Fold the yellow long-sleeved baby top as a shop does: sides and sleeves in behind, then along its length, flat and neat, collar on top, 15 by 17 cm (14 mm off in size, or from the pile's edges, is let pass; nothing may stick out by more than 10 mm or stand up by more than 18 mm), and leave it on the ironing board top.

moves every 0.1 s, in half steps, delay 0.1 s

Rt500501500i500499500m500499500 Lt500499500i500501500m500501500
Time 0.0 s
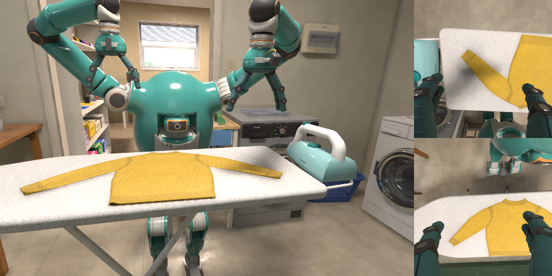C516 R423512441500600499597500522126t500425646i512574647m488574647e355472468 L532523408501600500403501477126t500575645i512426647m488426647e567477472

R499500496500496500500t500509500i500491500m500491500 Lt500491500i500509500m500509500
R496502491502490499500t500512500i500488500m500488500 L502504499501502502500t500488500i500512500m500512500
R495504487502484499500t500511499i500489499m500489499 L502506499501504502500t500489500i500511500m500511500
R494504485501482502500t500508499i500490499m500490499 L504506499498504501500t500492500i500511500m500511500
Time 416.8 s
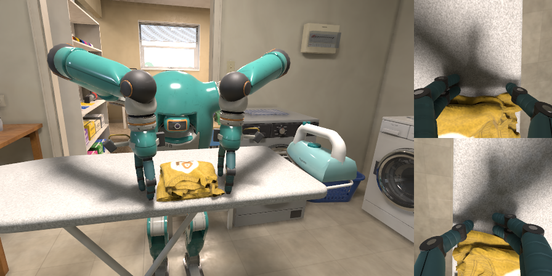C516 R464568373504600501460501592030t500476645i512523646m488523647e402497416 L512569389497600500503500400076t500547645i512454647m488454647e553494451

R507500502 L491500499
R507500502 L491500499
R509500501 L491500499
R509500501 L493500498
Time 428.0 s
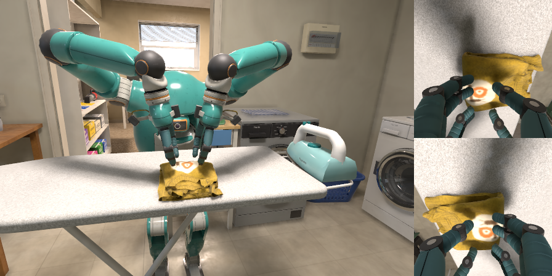C516 R475556396520598505484499599030t500476645i512523646m488523647e395487421 L494558400479598498515502401030t500524645i512477647m488477647e555487456

R500516500 L500514500
R499514498 L498512501
R500514500 L500512500
R500512500 L500512500
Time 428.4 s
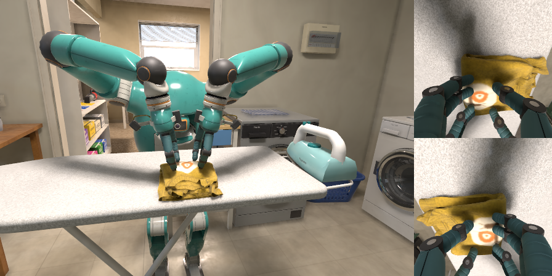C516 R475559395520598505484498599030t500476645i512523646m488523647e396488420 L494560400479598498515502401030t500524645i512477647m488477647e556488455

R500512500 L500512500
R500512500 L500512500
R500510500 L500512500
R500508500 L500510500
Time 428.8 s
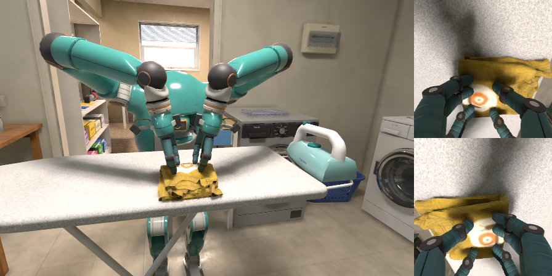C516 R475562396520598505484498599030t500476645i512523646m488523647e396489420 L494563400479598499515502401030t500524645i512477647m488477647e556489455

R500508500 L500508500
R500506500 L500508500
R499504498
hold
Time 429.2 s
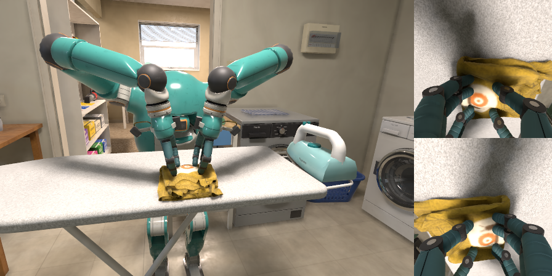C516 R475563396520598505484498599030t500476645i512523646m488523646e396490419 L494564400479598499515502401030t500524645i512477647m488477646e556490454

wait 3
R500502500 L500502500
hold
R500496500i500500501 L500496500
R500488500 L500488500
R500478500 L499478498
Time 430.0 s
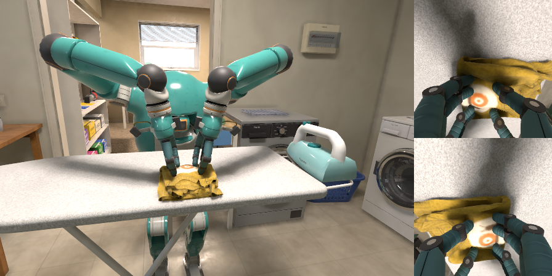C516 R475563396520598505484498599030t500476645i512523647m488523646e396490419 L494564400479598499515502401029t500524645i512477647m488477646e556490454

R500474500 L500474500
R497478499499492498500i500500499 L502478499497508499500
R497484497497482497500 L506486498496518500500
R494488496495476498500 L507488497494522500500
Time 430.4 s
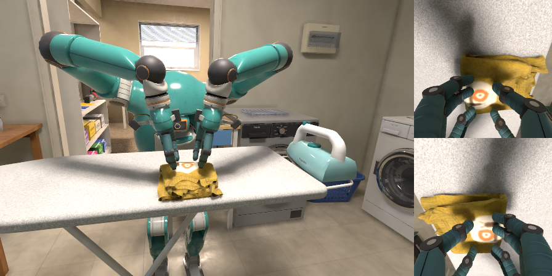C516 R475558395521598505480499598030t500476645i512523647m488523646e395489420 L495559400480598498511501401030t500524645i512477647m488477646e556488455

R493486494493476498500 L507486497494522500500
R492484495495478498500 L509484496494524500500
R491484493495478498500 L513484495494524500500
R487486490495478498500 L515486494494522500500
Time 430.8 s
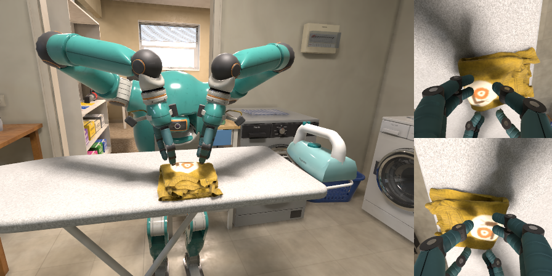C516 R473555394521598504463504593030t500476645i512523646m488523646e393489420 L497556399479598497494496400030t500524645i512477647m488477646e557489456

R487488488493478498500 L517488494494522500500
R486492486493476498500 L518490491493522498500
R483496485495476498500e490502502 L520492490493522498500
R480498482495478498500 L522494489494522500500e508502503
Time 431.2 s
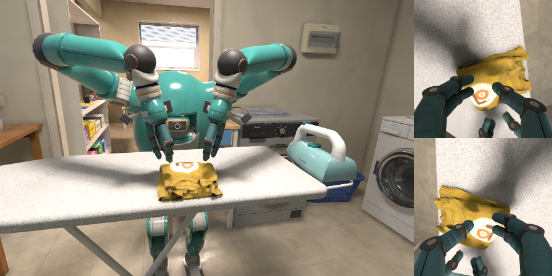C516 R470553391522598503448509585030t500476645i512523646m488523646e390490421 L500554397479598496477491403030t500524645i512477647m488477646e560489457

R479498480493478498500 L525496488494522500500
R477496479493478498500 L528496485494522500500
R474498478496478500500 L530498484494522500500
R475500473496478500500 L532496483493524498500
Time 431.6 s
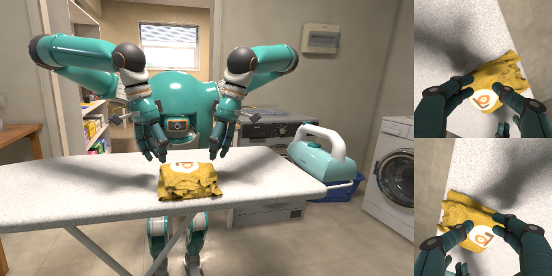C516 R465552387523597503435513575030t500476645i512523646m488523646e387491421 L506553394478597496461487409030t500524645i512477647m488477646e562491458

R472500472493478498500 L534496483493524498500
R470498471493478498500 L536498482493522498500
R470498471495478498500 L537498479493522498500
R471500470495478498500 L537496479494522500500
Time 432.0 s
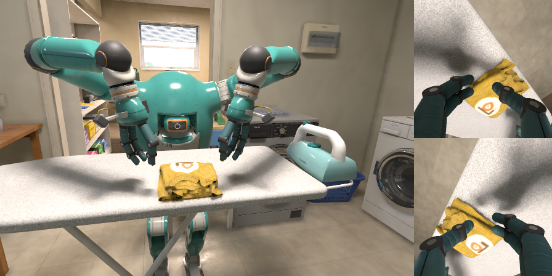C516 R459552381523597502423517562030t500476645i512523646m488523646e384493421 L513552391478597495446483417030t500524645i512477647m488477646e564493458

R471500468493478498500 L537498479494522500500
R471500468493476498500 L537500479493522498500
R471500470493476498500 L535498480493522498500
R471500470493478498500 L533500481493522498500
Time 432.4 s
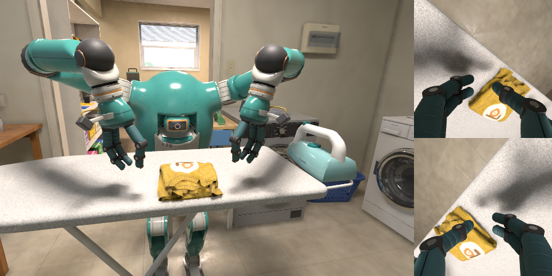C516 R453552374524597502414520547030t500476645i512523646m488523646e382496421 L521552386477597494433480429030t500524645i512477647m488477646e566496458

R472500472493478498500 L531500481493522498500
R475500475494478500500 L530500484493522498500
R479500480494480500500 L525500486493520498500
R489500489496488500500 L514500492496512500500
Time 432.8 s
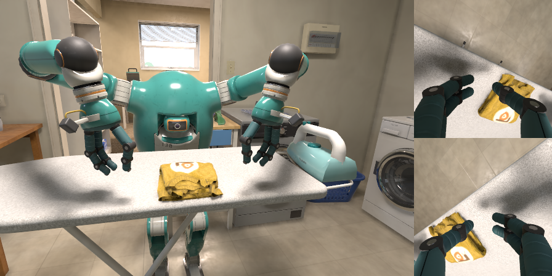C516 R447552369524597501408523531030t500476645i512523646m488523646e380498420 L528552383477597493422477442030t500524645i512477647m488477646e566498457

hold
R500500500 L500500500
R500500500500500500500
hold
R502500499500498500500t500504500i500497500m500496500 L499500498500502500500t500496500i500504500m500504500
R511502496498492501500t500505500i500496500m500495500 L493502494499508498500i500505500
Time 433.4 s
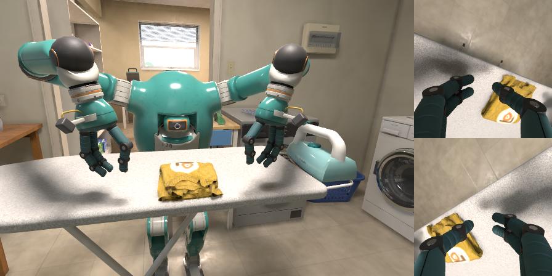C516 R446552368524597500407523528030t500476645i512523646m488523646e380498420 L529552382477597492420476445030t500524645i512477647m488477646e566499457

R520504490498486501500t500505500i500496500 L487504488497514499500t500496500i500505500m500505500
R525504486497484499500t500505500i500496500m500495500 L485506482497518499500t500496500i500505500m500505500
R529506487497484499500t500505500i500496500m500495500 L481506479497518499500t500496500i500505500m500505500
R531506486496484501500t500503500i500496500 L481506477497518497500t500498500i500502500m500501500
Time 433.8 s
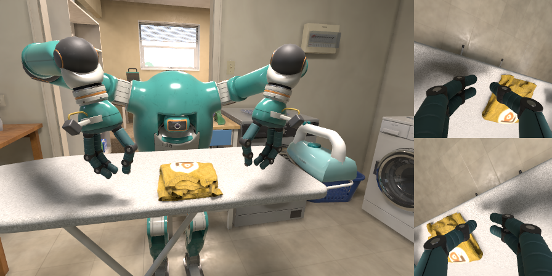C516 R450552366524597501405524519020t500482645i512519646m488518646e384499419 L527552380477597493415476453019t500519645i512483647m488482646e563500455

R533506485496484501500t500502499i500498499 L478508476495518498500t500490496i500508497m500508497
R535508484496482500500t500508497i500494498m500494498 L478510476496518500500t500498499i500503499m500502499
R535510484496482500500t500501500i500499500m500499500e541504490 L478510476496516500500t500492497i500507498m500507498
R535510484496484500500t500504499i500497500m500496499 L478510476497516497500t500502501i500499501m500499501
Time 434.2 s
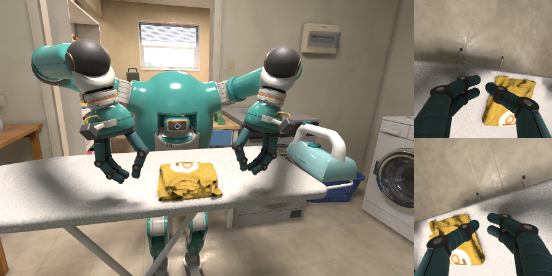C516 R457554363524597502403524506010t500487644i512514645m488513646e392501416 L523554375477597494409476465006t500512643i512489645m488488645e557502450

R535508484496484500500t500496502i500501502m500502501 L477512479497518497500t500496499i500503499m500503499
R532512488496484500500i500501501 L478514481497518499500t500505503i500495502m500496502
R532512490497482499500 L478514481496518500500
R529512491498482501500 L479514485496518500500
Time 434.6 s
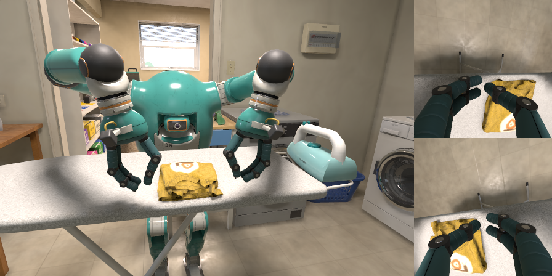C516 R464556360523597502403523494010t500486645i512514647m488513646e401503414 L518557370478597495405477478004t500511643i512490645m488489645e549505445

R526514494496484501500 L480514486496518500500
R525514497496484500500 L479514491497516499500
R521514498496484500500 L480514493497516497500
R520514501496484500500 L483514494495518498500
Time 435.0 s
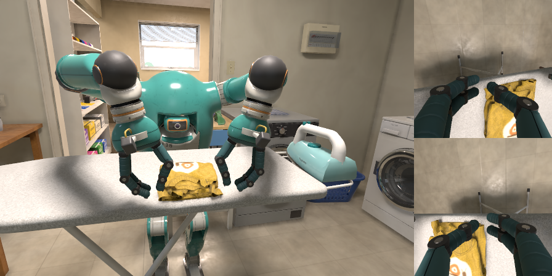C516 R469559359523597503404523482012t500485646i512514647m488513646e408506413 L514559367477597495403477490012t500515646i512486647m488486647e543508443

R518514502496482500500 L483514496496518500500
R516514502497482499500 L486514497497518499500
R514514503498484501500 L486516497497518499500
R511514502498484501500 L487516499496518500500
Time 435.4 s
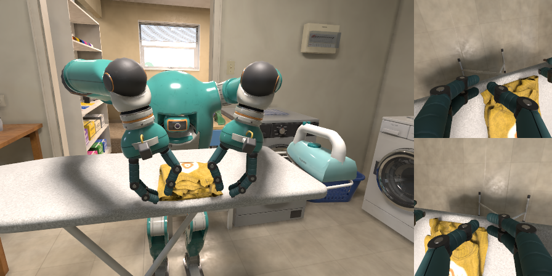C516 R474562359523597503408522468012t500485646i512514647m488513646e412508413 L510563366478597496403478505012t500515646i512486647m488486647e539510441

R511514502497484499500 L491514499496516500500
R510514503497490499500 L493512498
R507512502 L491512499500504500500
R504512500 L491510499
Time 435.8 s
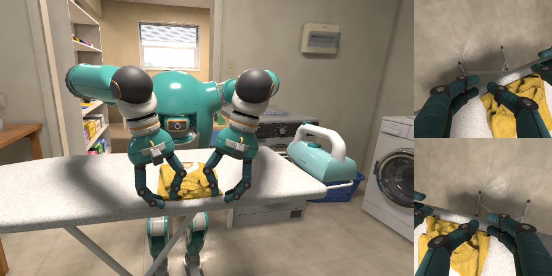C516 R476565359522597504412522458012t500485646i512514647m488513646e414510413 L508566366478597496404479516012t500515646i512486647m488486647e538512441

R504510500 L494510500
R503506503 L499506503
R500502504 L500502504
R498500507 L500500506
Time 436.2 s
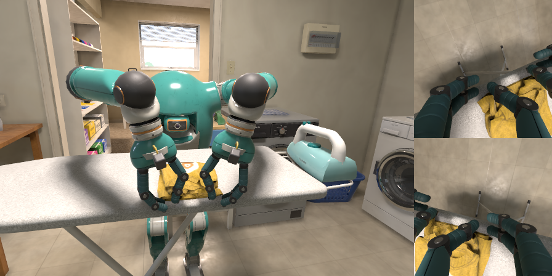C516 R477567360522597504412522458012t500485646i512514647m488513646e414511413 L506568366478597497404479516012t500515646i512486647m488486647e538513440

R498500507 L498500507
R498500507 L499500509
R497500510 L499500509
R498500511 L499500509
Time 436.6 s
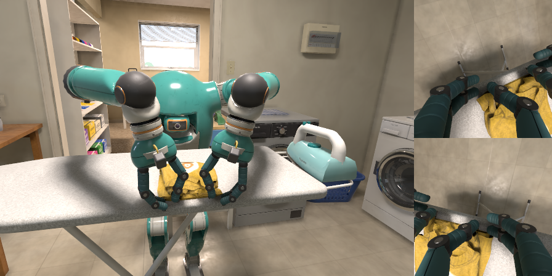C516 R477567361522597504412522458012t500485646i512514647m488513646e412510413 L506568367478597496404479516012t500515646i512486647m488486647e540512441

R499500509 L497500510
R498500507 L499498509
R499500509 L499498509
R499500509 L498500507
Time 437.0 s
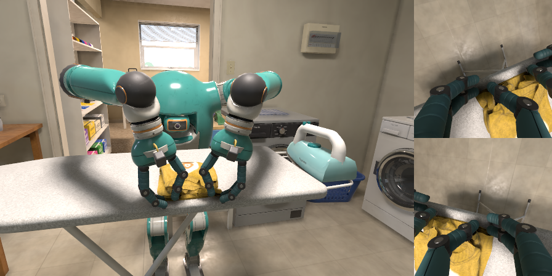C516 R476567363522597503412522458012t500485646i512514647m488513647e410510413 L506568369478597496404479516012t500515646i512486647m488486647e543511442

L500500504e503490501
R499500503 L500500504
hold
L500500500
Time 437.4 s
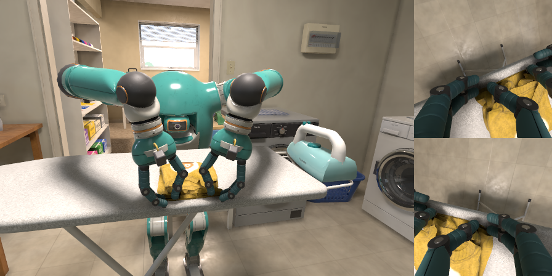C516 R476567364522597504412522458012t500485646i512514647m488513646e408509413 L506568371478597497404479516012t500515646i512486647m488486647e545509443

hold
hold
R500500500
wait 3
R501500497500502500500 L501500497500498500500
R502500493500504500500 L502500493500494500500
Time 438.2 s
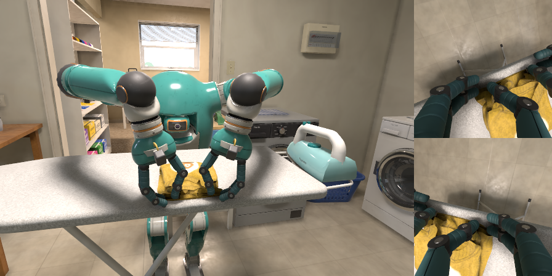C516 R476567364522597504412522458012t500485646i512514647m488514647e408509413 L506568371478597497404479516012t500515646i512486647m488486647e545509443

R501500491500504500500 L501500491500494500500
R501500491500504500500 L503498490500494500500
R503498490500504500500 L503498490
R503498490500504500500 L503498490500496500500
